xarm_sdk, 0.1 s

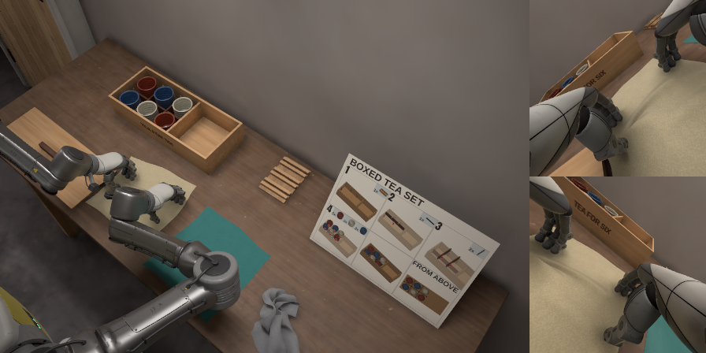R 582 60 16, 1 0 -100, 99 12 1, 69, tips 12 8 134, 25 94 135, 6 94 135, -11 95 131. L 564 236 15, 1 0 -100, -100 3 -1, 32, tips 15 -29 133, 24 -79 135, 7 -75 135, -11 -73 132. Base. Camera 220 -686 1300, 42 38 -83, 65 -76 -2
right.set_servo_cartesian([581.7, 60.1, 16.0, 179.3, 0.0, 97.2])
right.set_gripper_position(569)
right.move_thumb(11.6, 8.2, 133.9)
right.move_index(24.8, 93.5, 135.4)
right.move_middle(6.4, 94.2, 135.5)
right.move_ring(-11.4, 94.5, 131.1)
left.set_servo_cartesian([564.5, 236.2, 15.3, -179.3, 0.1, -92.0])
left.set_gripper_position(260)
left.move_thumb(15.1, -28.9, 133.0)
left.move_index(24.3, -78.6, 134.7)
left.move_middle(6.6, -74.9, 134.9)
left.move_ring(-11.3, -73.5, 131.6)
base.move(0.0, 0.0, 0.0)

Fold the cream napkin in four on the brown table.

right.set_servo_cartesian([581.7, 60.1, 14.8, 179.6, -0.1, 97.1])
right.set_gripper_position(567)
right.move_thumb(11.5, 8.2, 133.9)
right.move_index(24.8, 93.9, 135.3)
right.move_middle(6.4, 94.2, 134.7)
right.move_ring(-11.4, 94.7, 131.1)
left.set_servo_cartesian([563.7, 236.4, 13.2, -179.5, 0.2, -92.0])
left.set_gripper_position(267)
left.move_thumb(13.7, -26.9, 133.5)
left.move_index(24.2, -77.4, 134.2)
left.move_middle(6.6, -73.3, 134.8)
left.move_ring(-11.4, -72.2, 131.6)
base.move(-0.1, -0.2, 0.0)
